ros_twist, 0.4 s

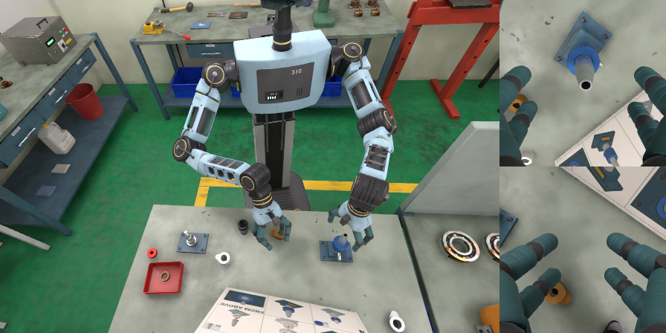R 583 -124 161, 52 17 -84, 31 -95 0, 41, tips 19 -29 131, 19 29 131, -19 29 131, -19 -29 131. L 599 96 181, 4 0 -100, 93 37 3, 89, tips 19 52 131, 19 -53 131, -19 -53 131, -19 53 131. Base. Camera 870 -186 923, -61 2 -79, 13 99 -7

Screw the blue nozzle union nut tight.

right_twist: {linear: {x: -0.001, y: 0.001, z: 0.001}, angular: {x: 0.00, y: 0.00, z: 0.00}}
right_gripper: {position: 0.042}
right_thumb: {thumb_x: 0.000, thumb_y: 0.000, thumb_z: 0.000}
right_index: {index_x: 0.000, index_y: 0.000, index_z: 0.000}
right_middle: {middle_x: 0.000, middle_y: 0.000, middle_z: 0.000}
right_ring: {ring_x: 0.000, ring_y: 0.000, ring_z: 0.000}
left_twist: {linear: {x: -0.119, y: 0.032, z: 0.046}, angular: {x: -0.22, y: -0.55, z: 0.33}}
left_gripper: {position: 0.089}
left_thumb: {thumb_x: 0.000, thumb_y: 0.000, thumb_z: 0.000}
left_index: {index_x: 0.000, index_y: 0.000, index_z: 0.000}
left_middle: {middle_x: 0.000, middle_y: 0.000, middle_z: 0.000}
left_ring: {ring_x: 0.000, ring_y: 0.000, ring_z: 0.000}
cmd_vel: {linear: {x: 0.000, y: 0.000}, angular: {z: 0.000}}
